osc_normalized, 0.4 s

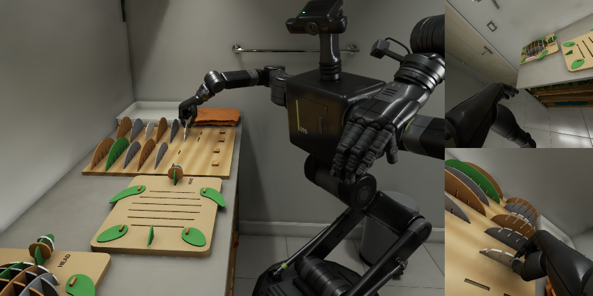R 323 -550 863, 7 -5 -100, 81 -57 9, 0, tips 15 36 124, 16 56 126, 6 44 75, -10 40 66, -21 39 60. L 376 471 1110, 0 0 -100, -100 0 0, 96, tips 15 12 123, 21 -106 124, 4 -106 125, -13 -107 122, -28 -104 102. Base. Camera 818 863 1362, -39 -84 -38, -90 43 -1

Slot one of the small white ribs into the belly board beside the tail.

[0.000, 0.003, -0.005, 0.000, 0.000, 0.000, 1.00, 0.002, 0.026, 0.002, 0.003, -0.027, -0.003, 0.000, 0.000, 0.000, 0.000, 0.000, 0.000, 0.000, 0.000, 0.000, 0.000, 0.000, 0.000, 0.000, 0.000, 0.000, -1.00, 0.000, 0.000, 0.000, 0.000, 0.000, 0.000, 0.000, 0.000, 0.000, 0.000, 0.000, 0.000, 0.000, 0.000, 0.000, 0.000, 0.000, 0.000]
